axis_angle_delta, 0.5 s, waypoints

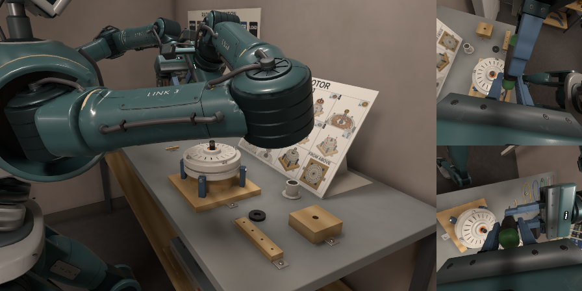R 360 -9 267, -1 71 -70, 0 70 71, 37. L 362 22 244, -2 -65 -76, -100 1 1, 26. Base. Camera 50 -731 436, 44 82 -36, 88 -47 0

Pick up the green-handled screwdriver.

right position: 0.0 0.0 0.0; gripper: 0.1
left position: 0.0 0.0 0.0; gripper: 4.8
base: 0.0 0.0 0.0
